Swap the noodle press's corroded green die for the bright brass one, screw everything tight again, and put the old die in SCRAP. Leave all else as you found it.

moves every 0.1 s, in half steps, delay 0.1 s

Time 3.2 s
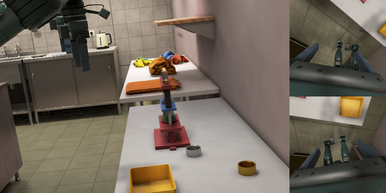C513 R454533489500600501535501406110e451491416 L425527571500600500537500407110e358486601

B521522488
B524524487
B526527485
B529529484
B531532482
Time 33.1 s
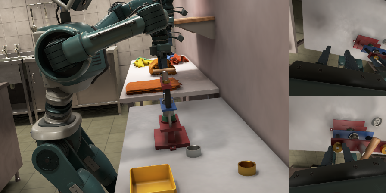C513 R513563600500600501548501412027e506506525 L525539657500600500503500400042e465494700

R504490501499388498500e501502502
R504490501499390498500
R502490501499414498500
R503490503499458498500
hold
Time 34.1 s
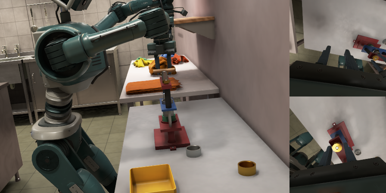C513 R514562600500600500597500474035e507508526 L525539657500600500503500400042e465494700

R498500501500508500500
R498500501500546500500
R498502501500586500500
R500502500500606500500
R500500500500610500500
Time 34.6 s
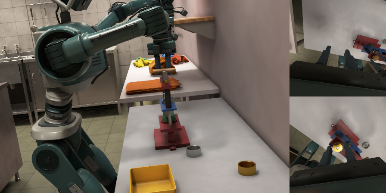C513 R513562600500600500570500428035e506507526 L525539657500600500503500400042e465494700

R500500500502612499500e494476500
R500500500502610499500
R500500500499610498500
R500502500500612500500
R500502500500610500500
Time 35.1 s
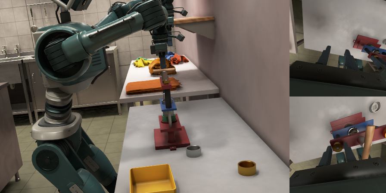C513 R513562600500600500474500404035e505501526 L525539657500600500503500400042e465494700

R499500498500610500500
R500500500500610500500e490474503
R500500500502612499500
R500500500499612498500
R500502500499610498500
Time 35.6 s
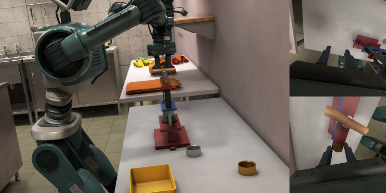C513 R513562600500600500404500474035e502496527 L525539657500600500503500400042e465494700

R500500500500610500500
R499500498500610500500
R500500500500610500500e486470508
R500502500499610498500
R502500499499612498500
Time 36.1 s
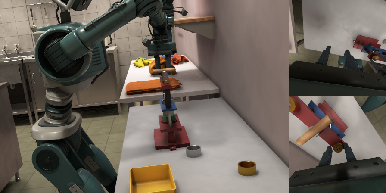C513 R513563600500600500428500569035e499489529 L525538657500600500503500400042e465494700

R500500500502612499500
R500500500502610499500
R500502500500610500500e476468519
R500502500500610500500
R500500500499610498500
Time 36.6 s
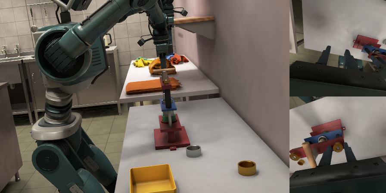C513 R514563600500600501523499597035e494481533 L525539657500600500503500400042e465494700

R499500498500610500500
R499500498500610500500
R500500500500610500500
R500500500500604500500
R500500500500564500500
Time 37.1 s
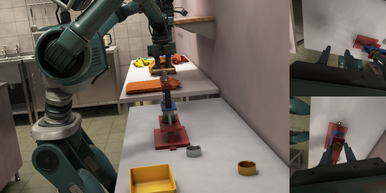C513 R513563600500600500595500532035e487473539 L525539657500600500503500400042e465494700

R500500500500522500500
hold
R500500500500500500465
hold
hold
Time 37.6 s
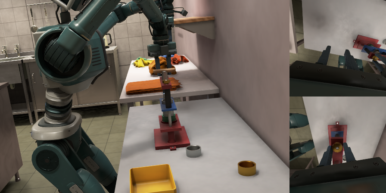C513 R513563600500600500598500522028e486473540 L525539657500600500503500400042e465494700

hold
R502500501500492500500
R502500501500454500500
R502498501500412500500
R501498502500392500500
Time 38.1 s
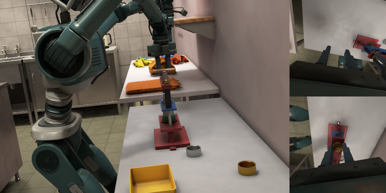C513 R513563600500600500585500553027e489475537 L525539657500600500503500400042e465494700

R500496500500390500500
R500496500500390500500
R498496501500390500500
R498494501499390502500e520524484
R498494499498388501500
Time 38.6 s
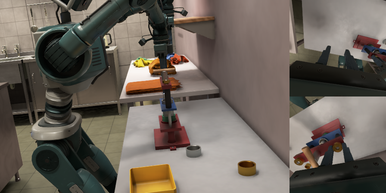C513 R514563600500600500498500600027e496483532 L525539657500600500503500400042e465494700

R498492499500388500500
R497492497498390501500
R499492496498390501500
R499490496498390501500
R499490496498390501500e510520491
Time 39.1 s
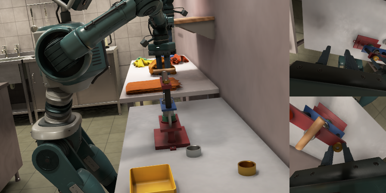C513 R513563601500600501413500549027e501491528 L525539657500600500503500400042e465494700

R499490496498398501500e507516494
R501488496498436501500e503508495
R501490496498476501500
hold
hold
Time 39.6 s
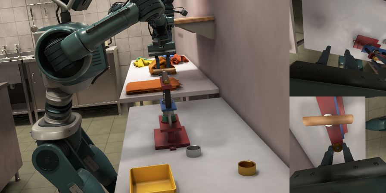C513 R513563601500600501400500501027e502495527 L525539657500600500503500400042e465494700

R501488496498458501500
R501488496498412501500
R503488495498394501500
R503488495498394501500
R503488495498392499500e505514496
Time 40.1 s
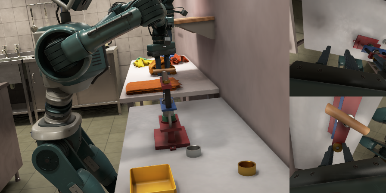C513 R513563601500600501424500435027e504500526 L525539657500600500503500400042e465494700

R503488497498392499500e504510499
R505488496498392501500e504510499
R505488496498392499500e502508501
R506488498499392498500
R506488498499394498500
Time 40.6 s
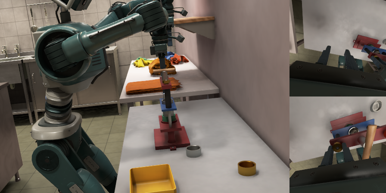C513 R513563600499600501516501401027e506505525 L525539657500600500503500400042e465494700

R506488500499394498500
R504488501499392498500
R504488501499392498500
R505488503499400498500
R503488503499438498500
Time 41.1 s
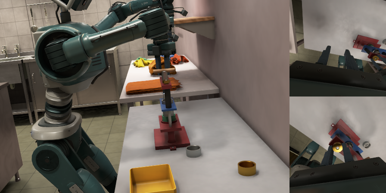C513 R513563600499600500591500458027e507510525 L525539657500600500503500400042e465494700

R503488503501476498500
hold
hold
R503488503502502499510
R503488503502502499508
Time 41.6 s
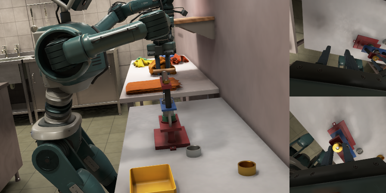C513 R513563600499600500595501469027e507510525 L525539657500600500503500400042e465494700

hold
hold
R498502501500508500500
R498502501500546500500e497486503
R500502500499586498500
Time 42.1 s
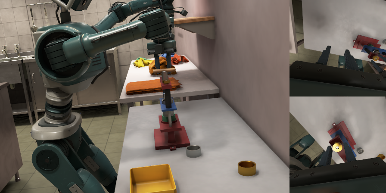C513 R513562600500600501589500455035e506508525 L525539657500600500503500400042e465494700

R500500500500604500500
R500500500500608500500
R500500500500610500500
R498502501500610500500
R500500500500610500500e494478502
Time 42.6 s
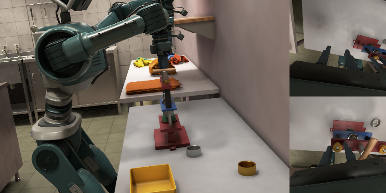C513 R513562600500600500520500402035e506505525 L525539657500600500503500400042e465494700

R500500500500610500500
R500500500500608500500
R500502500500608500500
R500502500499610498500e490476503
R500500500501610498500
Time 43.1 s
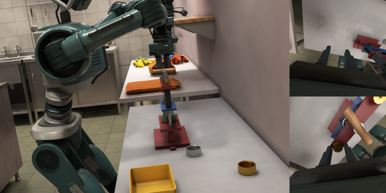C513 R513562600500600500420500440035e504499526 L525539657500600500503500400042e465494700

R500500500502610499500
R500500500500610500500
R502500499500608500500e488472508
R500500500500608500500 Le498492499
R499500498500610500500
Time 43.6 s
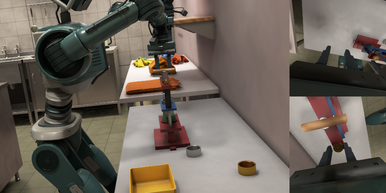C513 R514562600500600500407500537035e501492528 L525539657500600500503500400042e465494700

R500500500499610498500
R500502500499608498500
R500502500500610500500
R500500500500610500500
R500500500500608500500e478468517
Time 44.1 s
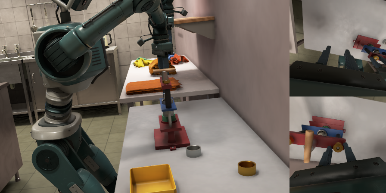C513 R513563600500600500483500599035e497485531 L525539657500600500503500400042e465493700

R500500500499608498500
R500500500499610498500
R500500500500610500500
R499500498500608500500
R500500500499608498500
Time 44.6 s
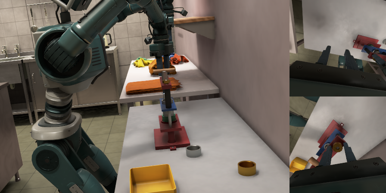C513 R513563600500600500575500566035e490477536 L525539657500600500503500400042e465493700

R500502500499602498500
R500500500500564500500
R500500500500524500500
hold
R500500500500498500465
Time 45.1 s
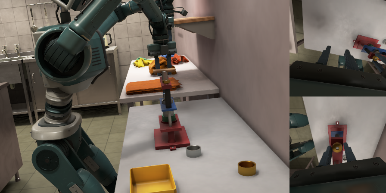C513 R513563600500600500598500522035e486473539 L525539657500600500503500400042e465493700

hold
hold
R502500499
R502500499500492500500
R502500499500454500500
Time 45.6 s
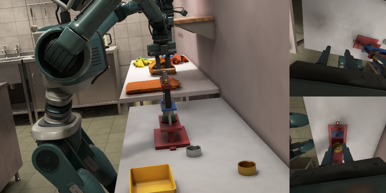C513 R513563600500600500597500525026e487474539 L525539657500600500503500400042e465493700

R502498499500414500500
R502498499500394500500
R500498500501390502500
R500496500501390502500
R500496500501390502500
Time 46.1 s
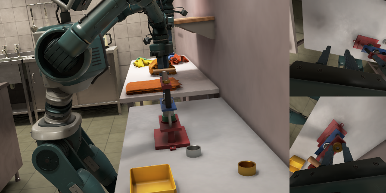C513 R513563600501600500547500588026e492479534 L525539657500600500503500400042e465493700

R499496498499388502500e520526484
R499498498499388502500
R500498500500390500500
R499498498500390500500
R499498498500390500500
